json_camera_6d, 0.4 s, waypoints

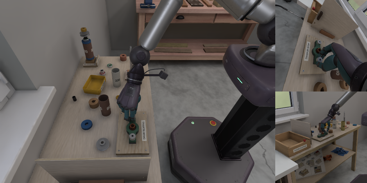R -20 96 634, -2 71 70, -34 65 -67, 16, tips 16 31 124, 24 61 125, 7 62 126, -10 42 56, -22 42 50. Base. Camera 572, 2 -71 -70
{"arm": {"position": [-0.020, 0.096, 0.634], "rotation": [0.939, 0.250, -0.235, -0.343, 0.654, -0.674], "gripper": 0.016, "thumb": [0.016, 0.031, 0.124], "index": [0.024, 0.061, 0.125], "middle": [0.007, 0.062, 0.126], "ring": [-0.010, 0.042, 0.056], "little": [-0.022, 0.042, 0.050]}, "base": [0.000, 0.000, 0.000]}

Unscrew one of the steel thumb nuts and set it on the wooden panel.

{"arm": {"position": [-0.019, 0.098, 0.633], "rotation": [0.585, 0.570, -0.578, -0.811, 0.402, -0.425], "gripper": 0.026, "thumb": [0.016, 0.025, 0.125], "index": [0.024, 0.068, 0.125], "middle": [0.007, 0.069, 0.126], "ring": [-0.010, 0.042, 0.057], "little": [-0.022, 0.041, 0.051]}, "base": [0.000, 0.000, 0.000]}
